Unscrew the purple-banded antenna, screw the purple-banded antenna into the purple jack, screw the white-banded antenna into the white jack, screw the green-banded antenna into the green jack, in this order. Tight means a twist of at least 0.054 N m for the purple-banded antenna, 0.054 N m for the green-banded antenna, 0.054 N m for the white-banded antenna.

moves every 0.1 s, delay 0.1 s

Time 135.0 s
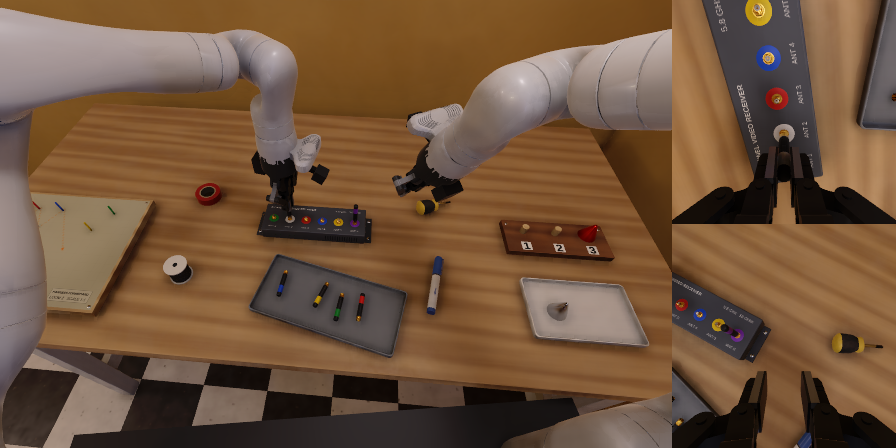C552 R533621366481589542591500541027e578506274 L470645376500600500469500405009e417539323

L500500500500529500500e479521517
L500500500499531500500e479525519
L500500500499533500500e479529519
L500500500499527499510e483525516
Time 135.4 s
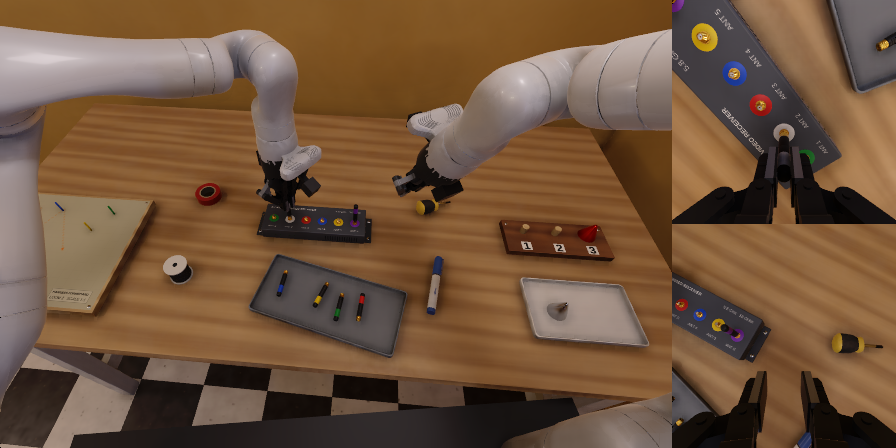C552 R533621366481589542591500541027e578506274 L470645376500600500429500429009e409548330

L499500501499513499509e492514508
Le498504503
hold
L501501498
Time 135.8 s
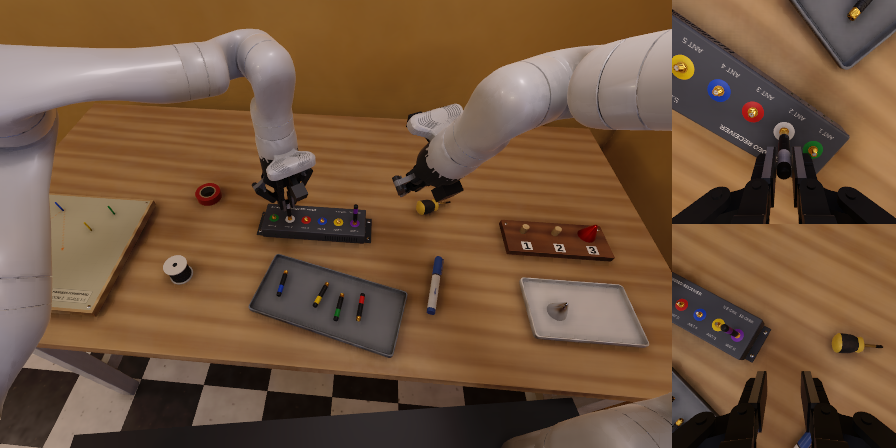C552 R533621366481589542591500541027e578506274 L470645377500600500414500449018e404555334

L502501499500500500500
hold
hold
hold
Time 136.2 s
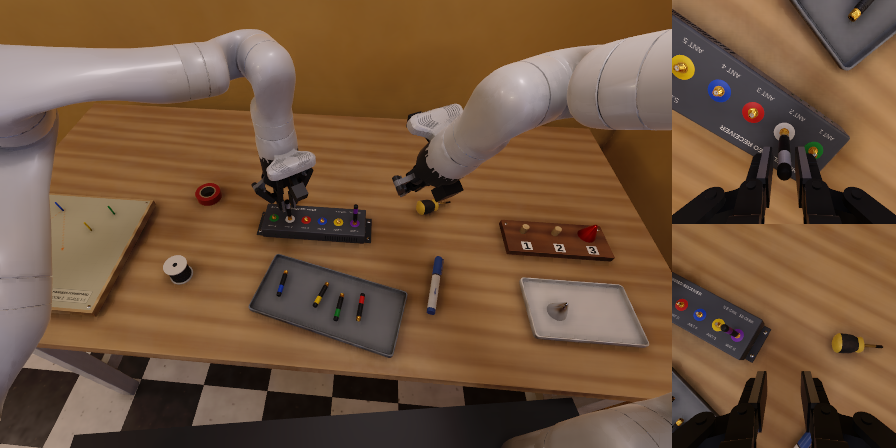C552 R533621366481589542591500541027e578506274 L470645376500600500414500449018e404555334

L500500499500485500500e508487492
L500500499500470500500e516474484
L501499499500466500500e521472481
L499499500500464500500e524473480
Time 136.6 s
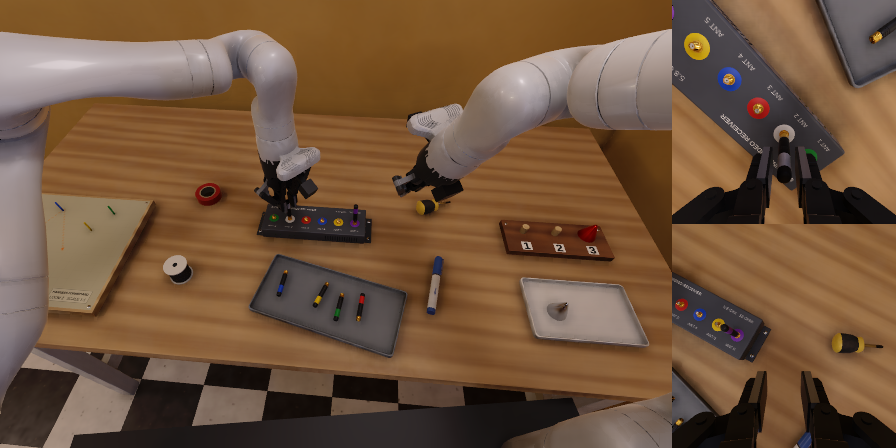C552 R533621366481589542591500541027e578506274 L470645376500600500432500426018e408549331

L499499501500463500500e526475479
L500499501500463500500e529478479
L500499500500462500500e530481480
L500499500501462500500e530484480
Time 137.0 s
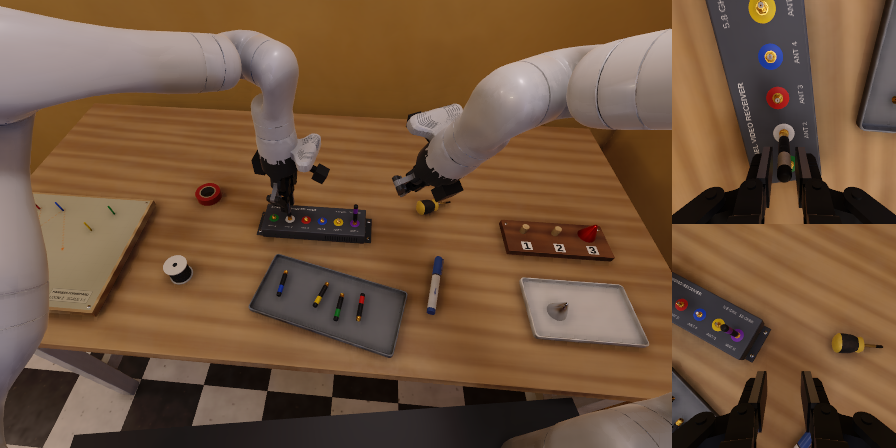C552 R533621366481589542591500541027e578506274 L470645376500600499484499401018e420538322

L500500500501463500500e531487481
L500500500500463500500e532491483
L499499500500462500500e533494483
L499499501500465500500e531496485
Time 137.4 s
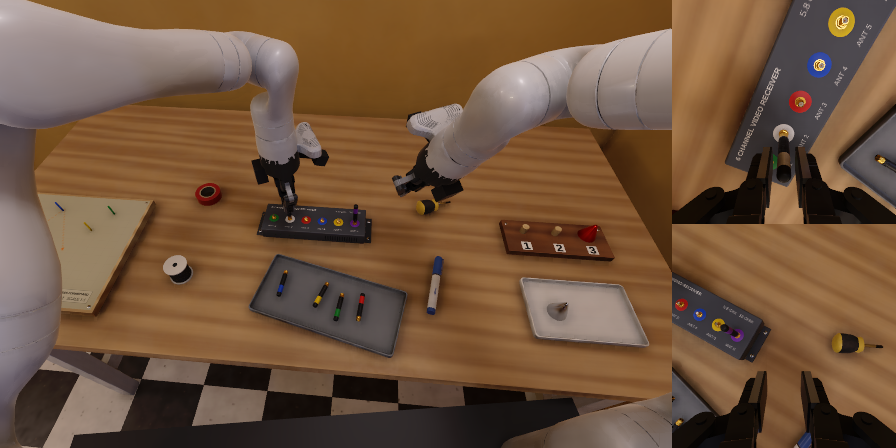C552 R533621366481589542591500541027e578506274 L470645376500600500543499409018e434533314

L500500500500469500500e522499490
L499501500500471501500
L500500500500472501500
L500500500500472500500
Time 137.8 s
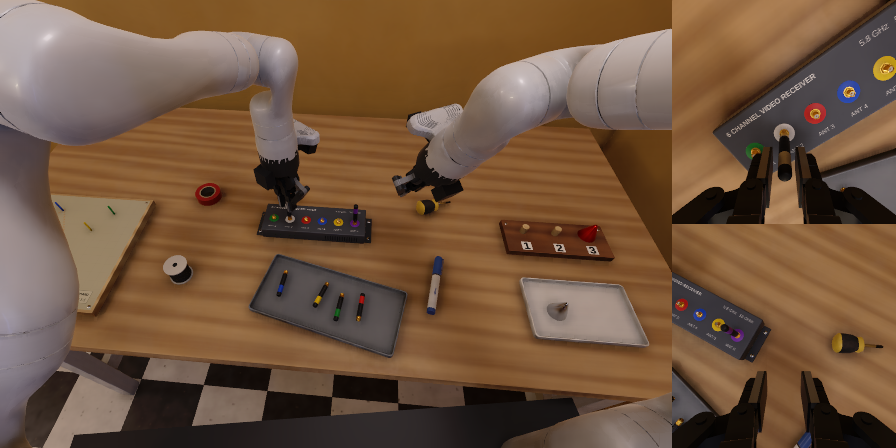C552 R533621366481589542591500541027e578506274 L470645376500600500580500441018e444532310

L500501500500472500500
L499501500500471501500
L500501500500472501500
L500500500500472500500
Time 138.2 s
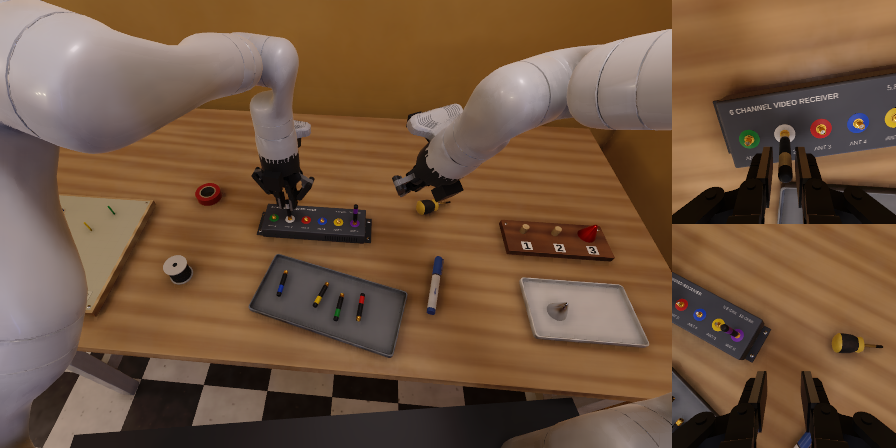C552 R533621366481589542591500541027e578506274 L470645376500600500598500482018e448532308

L499500499500472500500
L500500499500472500500
L501500500500472500500
L500500500500471500500
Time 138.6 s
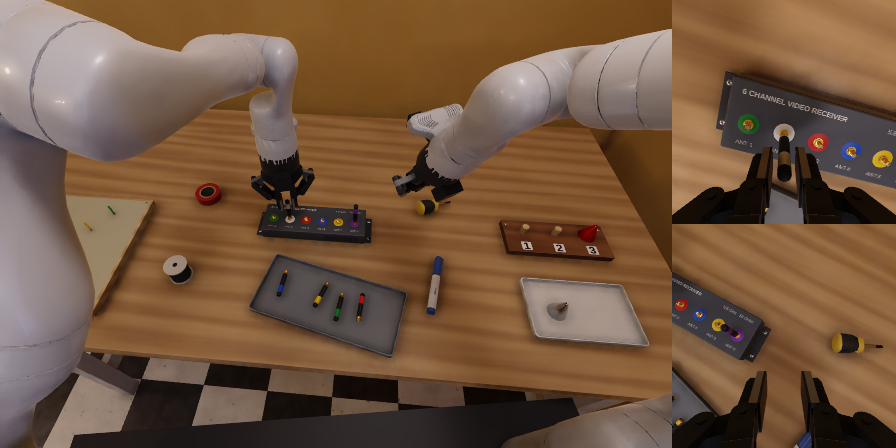C552 R533621366481589542591500541027e578506274 L470645376500600500595500531018e452533306

L500501500500471500500
L500500500500472501500
L500500500500472501500
L500500500500472500500
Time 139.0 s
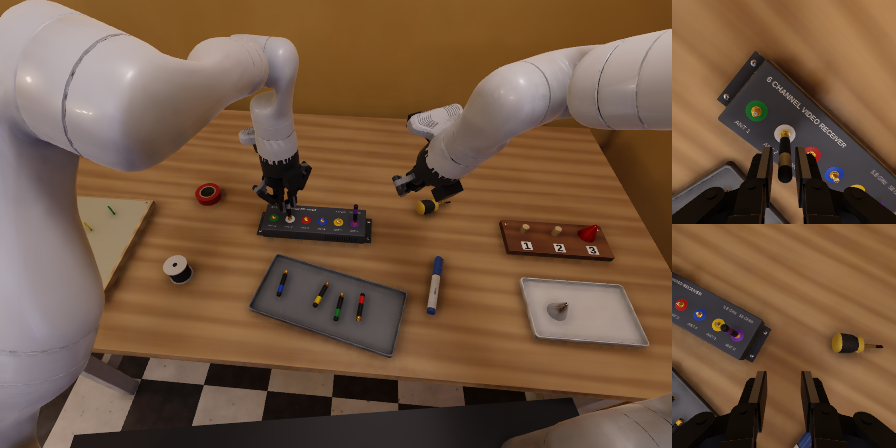C552 R533621366481589542591500541027e578506274 L470645376500600500576500565018e455534305

L499500500500472500500
L500500500500472500500
L501500500500472500500
L499501501500472500500e512505497
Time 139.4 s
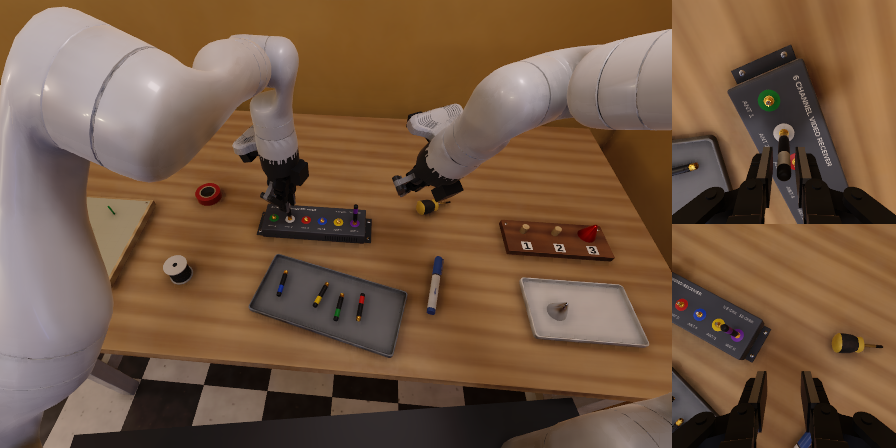C552 R533621366481589542591500541027e578506274 L470645376500600500540500591018e459535304

L500500500500472500500
L501500500500472500500
L500500500500472500500
L499500500500473500500e512506498
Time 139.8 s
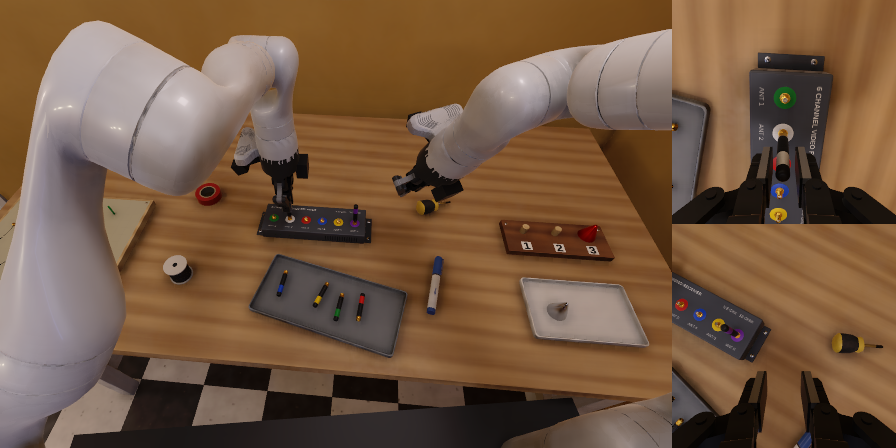C552 R533621366481589542591500541027e578506274 L470645376500600500497500600018e464537303

L500500500500473500500e519511496
L500501499499471500500e526517496
L500501500499468500500e530522496
L500501501500466500500e531526496
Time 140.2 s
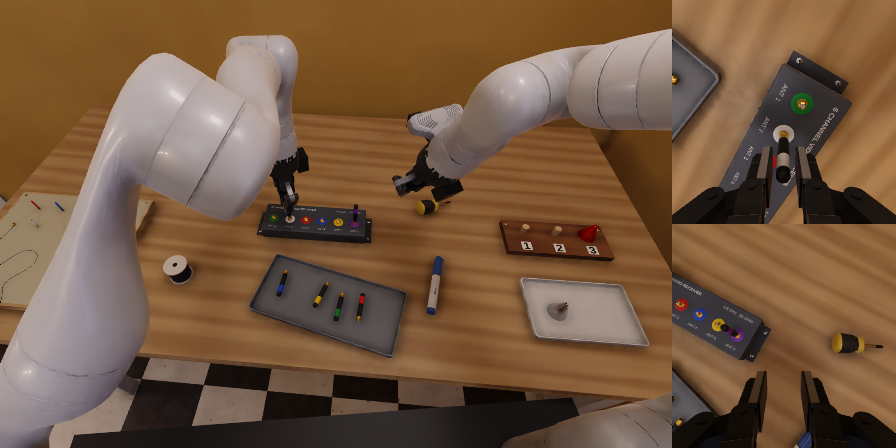C552 R533621366481589542591500541027e578506274 L470645376500600500453500588018e472541301

L501501500500472500500e525522497
L500500500500486500500e512512499
hold
L500501500
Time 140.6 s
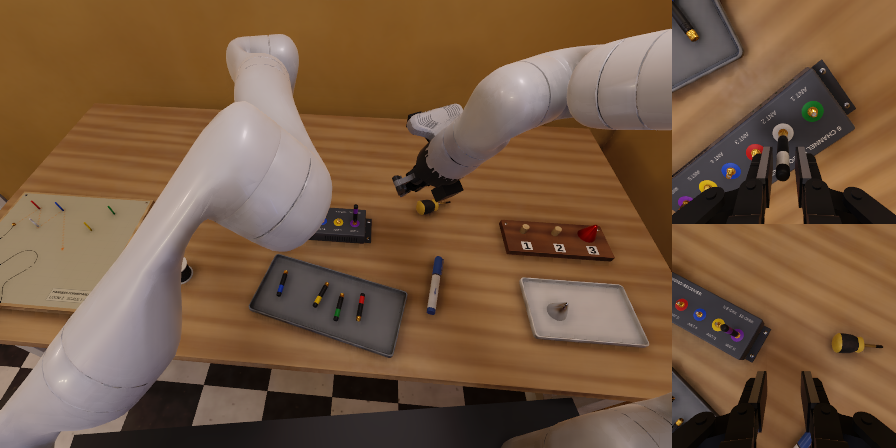C552 R533621366481589542591500541027e578506274 L470645376500600500427500568018e482550300

L500501500500501500488
L500500500
hold
hold
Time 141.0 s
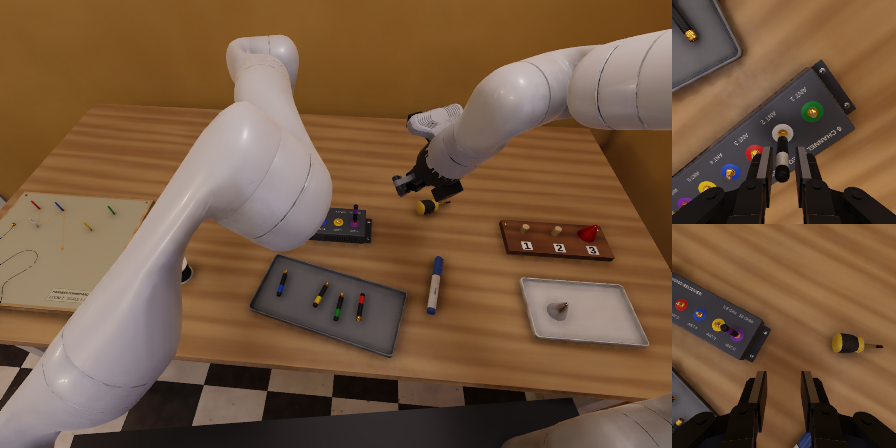C552 R533621366481589542591500541027e578506274 L470645376500600500428500569016e482550300

hold
hold
L499500500500507500500e494494501
L499500500500521500500e481483503
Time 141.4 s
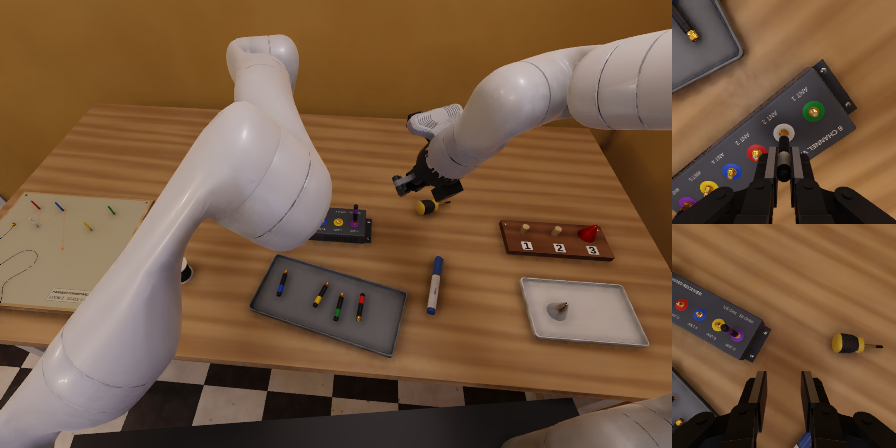C552 R533621366481589542591500541027e578506274 L470645376500600500429500570009e482550300

L499500500500531500500e471476504
L499500500500536500500e467475506
L499500500500537500500e464478508
L499500500500538500500e463481509
